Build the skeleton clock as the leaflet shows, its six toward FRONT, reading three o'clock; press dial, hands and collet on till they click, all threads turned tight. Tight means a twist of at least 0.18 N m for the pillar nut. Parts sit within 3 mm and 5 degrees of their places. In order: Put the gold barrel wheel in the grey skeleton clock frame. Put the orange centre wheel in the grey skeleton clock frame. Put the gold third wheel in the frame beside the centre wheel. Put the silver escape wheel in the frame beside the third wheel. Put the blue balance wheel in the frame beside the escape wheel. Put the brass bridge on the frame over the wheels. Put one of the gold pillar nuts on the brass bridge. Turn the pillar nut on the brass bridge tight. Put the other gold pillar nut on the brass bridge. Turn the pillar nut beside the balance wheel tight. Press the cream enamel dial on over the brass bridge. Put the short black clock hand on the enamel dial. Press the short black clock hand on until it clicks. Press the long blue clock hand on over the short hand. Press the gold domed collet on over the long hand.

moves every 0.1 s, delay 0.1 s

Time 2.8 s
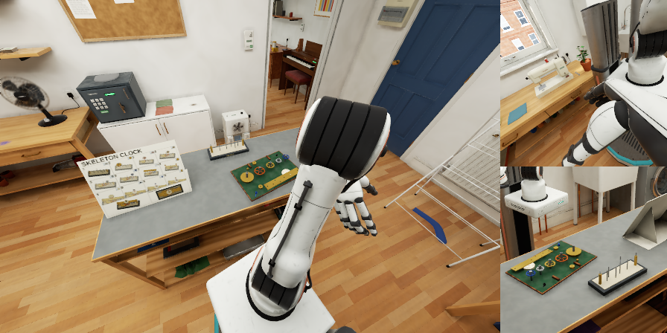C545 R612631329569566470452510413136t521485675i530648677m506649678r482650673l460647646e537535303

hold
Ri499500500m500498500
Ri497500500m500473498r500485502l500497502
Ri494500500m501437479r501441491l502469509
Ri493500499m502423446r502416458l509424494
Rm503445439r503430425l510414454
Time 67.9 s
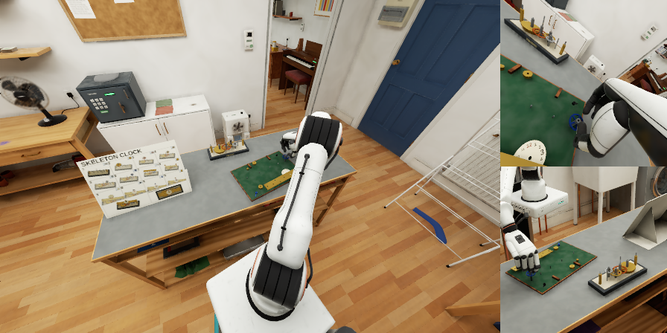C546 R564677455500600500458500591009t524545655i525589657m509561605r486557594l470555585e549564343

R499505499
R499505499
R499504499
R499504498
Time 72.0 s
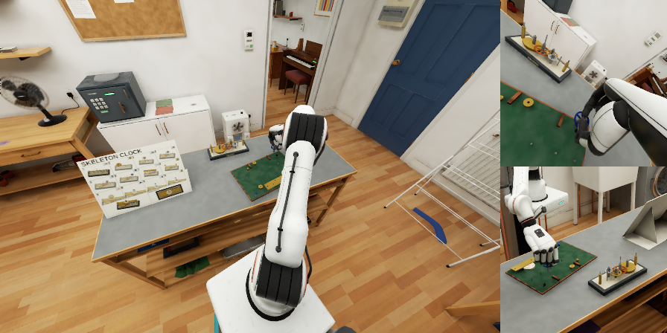C546 R539668465500600499456501590000t524552654i526579656m509564589r485561579l469559572e537563346

R450491520
R449491521501498500500
R451491521501498501500
R451490521501497501500
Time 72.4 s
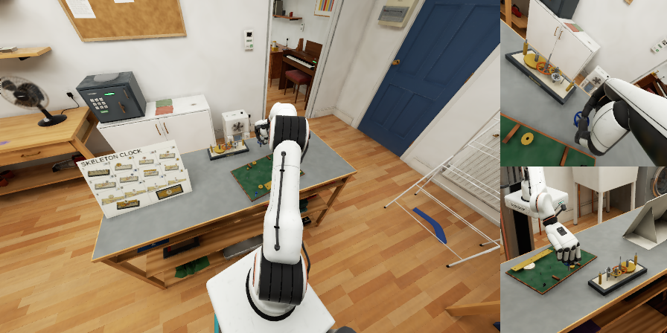C546 R518665475501600499453501588000t524552654i526579656m509564589r485561579l469559572e529569351

R450491520
R452492520502498500500
R455492518
R461493516
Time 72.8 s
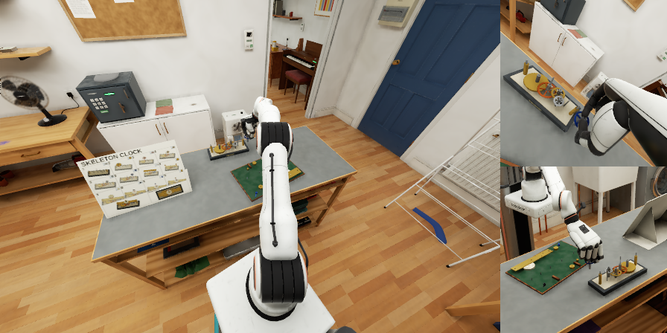C546 R497661484501600499450501586000t524552654i526579656m509564589r485561579l469559572e520579357

R469496513501499501500
R478501509
R487503505
hold
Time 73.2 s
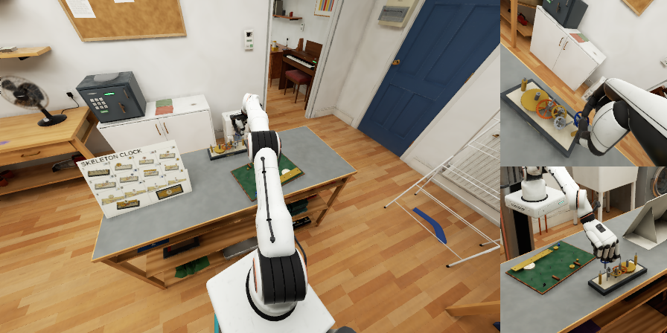C546 R485661489501600499449501586000t524552654i526579656m509564589r485561579l469559572e516588361

hold
hold
hold
R500500499
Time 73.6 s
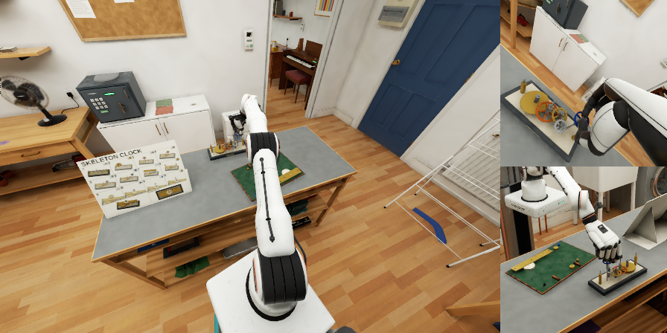C546 R484661490500600500449500586000t524552654i526579656m509564589r485561579l469559572e516587361

R500501499
R500503498
R500505498
R500505498
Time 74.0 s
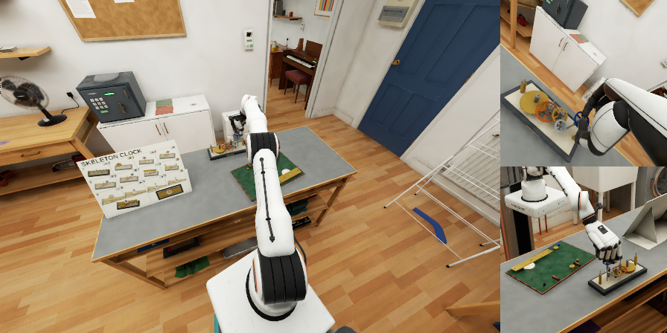C546 R484663489500600500449500586000t524552654i526579656m509564589r485561579l469559572e516588361

R500504499
R500504499
R500504499
R499504500
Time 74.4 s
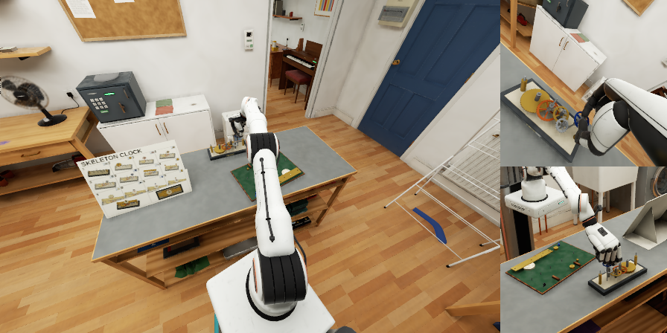C546 R484665490500600500449500586000t524552654i526579656m509564589r485561579l469559572e516588361

R499504500
R500504499
R500504499
R500504499
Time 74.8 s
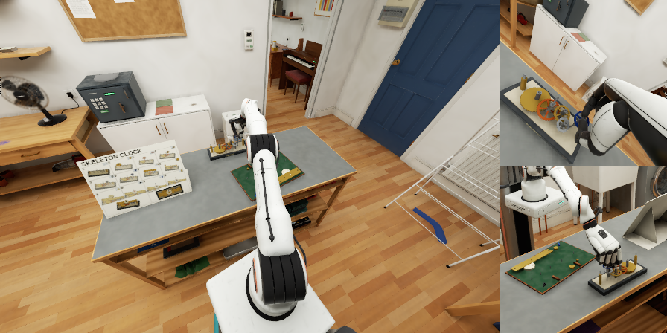C546 R484668490500600500449500586000t524552654i526579656m509564589r485561579l469559572e515590362

R500505498
R500505498
R500504499
R500504499
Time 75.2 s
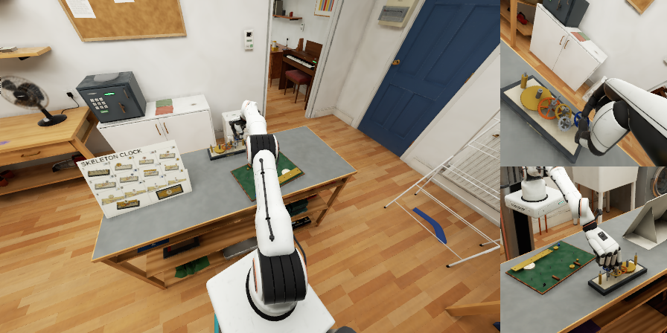C546 R484670490500600500449500586000t524552654i526579656m509564589r485561579l469559572e515590362

R500505499
R500505499
R500504499
R500503499
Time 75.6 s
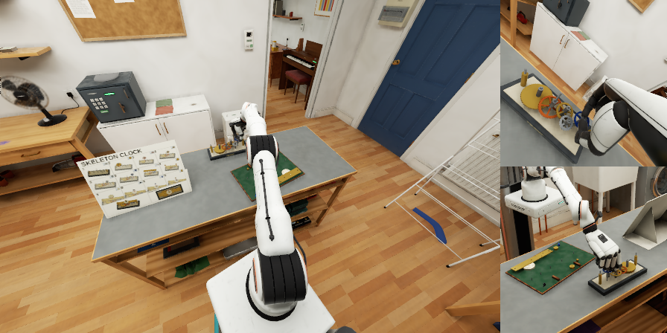C546 R484673490500600500449500586000t524552654i526579656m509564589r485561579l469559572e515592362

R500504498
R500505498
R500505499
R500504499
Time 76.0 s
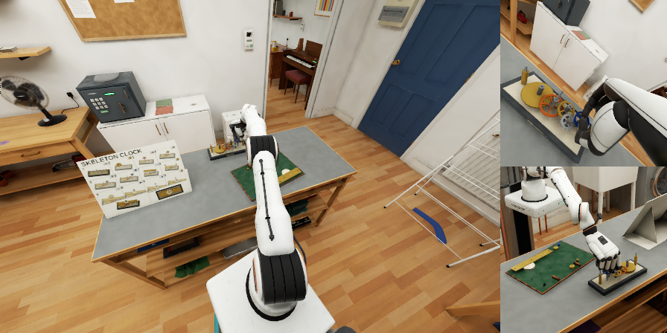C546 R484675490500600500449500586000t524552654i526579656m509564589r485561579l469559572e515592363

R500504499
R500504499
R500505499
R500504499
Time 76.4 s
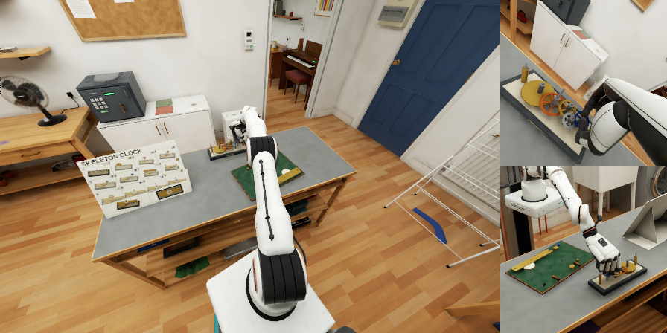C546 R484678490500600500449500586000t524552654i526579656m509564589r485561579l469559572e515593363

R500502498
R500499499
hold
hold
